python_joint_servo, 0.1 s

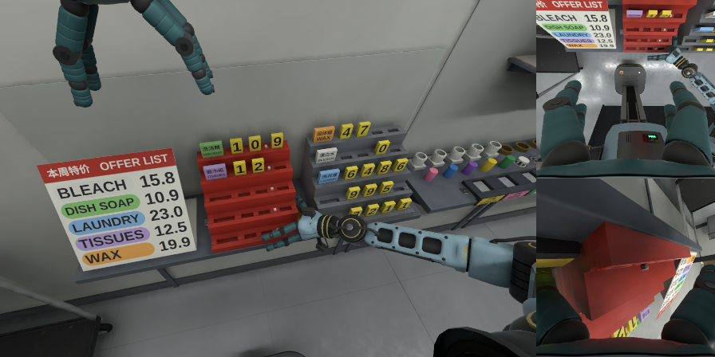R joints 27 57 -69 100 -70 5 40, 484 -126 842, 56 68 -47, -70 69 16, 112, tips 19 -93 114, 19 94 113, -19 94 113, -19 -94 113. L joints 153 15 -123 78 -31 98 -41, 418 68 1319, 0 0 -100, 0 -100 0, 112, tips 19 66 131, 19 -66 131, -19 -66 131, -19 66 131. Torso joints 753. Base. Head -11 49. Camera 130 -17 1451, 65 -13 -75, -20 -98 0
right.servo_j([0.479, 0.999, -1.202, 1.754, -1.226, 0.079, 0.693])
right.gripper.move(0.112)
right.move_thumb(0.019, -0.093, 0.114)
right.move_index(0.019, 0.094, 0.113)
right.move_middle(-0.019, 0.094, 0.113)
right.move_ring(-0.019, -0.094, 0.113)
left.servo_j([2.671, 0.256, -2.139, 1.353, -0.534, 1.704, -0.724])
left.gripper.move(0.112)
left.move_thumb(0.019, 0.066, 0.131)
left.move_index(0.019, -0.066, 0.131)
left.move_middle(-0.019, -0.066, 0.131)
left.move_ring(-0.019, 0.066, 0.131)
torso.move(0.753)
base.move(0.000, 0.000, 0.000)
head.move(-0.201, 0.849)

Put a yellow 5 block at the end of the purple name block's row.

right.servo_j([0.477, 1.015, -1.222, 1.777, -1.231, 0.056, 0.700])
right.move_thumb(0.019, -0.095, 0.113)
right.move_ring(-0.019, -0.095, 0.112)
head.move(-0.200, 0.847)
